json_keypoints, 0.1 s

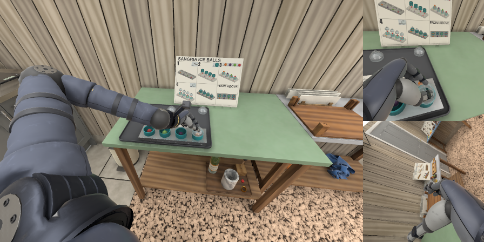R 416 -357 497, 89 45 8, 45 -85 -29, 96, tips 15 -12 123, 21 106 124, 4 106 125, -13 107 122, -28 104 102. L 537 245 87, 37 -56 -74, -85 -53 -2, 6, tips 18 -30 125, 17 -58 127, 7 -45 65, -10 -42 58, -22 -41 53. Base. Head 34 41. Camera 115 46 516, 63 43 -65, 56 -83 0
{"right": {"points": [309.2, -410.3, 487.5, 390.1, -307.5, 513.1, 442.2, -405.8, 480.0], "thumb": [15.0, -12.1, 123.0], "index": [21.1, 105.7, 124.2], "middle": [4.0, 106.4, 125.3], "ring": [-12.5, 106.7, 121.6], "little": [-28.1, 104.4, 102.2]}, "left": {"points": [492.5, 312.7, 175.8, 525.7, 238.2, 86.8, 548.1, 252.1, 87.4], "thumb": [18.3, -30.2, 125.3], "index": [17.3, -58.4, 126.6], "middle": [6.7, -44.7, 64.7], "ring": [-10.2, -42.4, 58.0], "little": [-21.7, -41.2, 52.6]}, "base": [0.0, 0.0, 0.000], "head": [0.595, 0.710]}

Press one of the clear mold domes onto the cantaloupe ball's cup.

{"right": {"points": [313.9, -409.4, 486.4, 394.9, -306.7, 511.9, 446.9, -404.9, 478.8], "thumb": [14.9, -12.0, 123.1], "index": [21.1, 105.6, 124.3], "ring": [-12.6, 106.7, 121.6]}, "left": {"points": [494.4, 311.0, 173.0, 527.9, 238.5, 82.8, 544.8, 249.1, 82.8], "thumb": [16.3, -46.2, 120.4], "index": [18.3, -42.4, 120.6], "middle": [6.7, -45.2, 63.5], "ring": [-10.2, -43.4, 56.0], "little": [-21.4, -41.4, 51.6]}, "base": [0.2, 0.0, 0.000]}
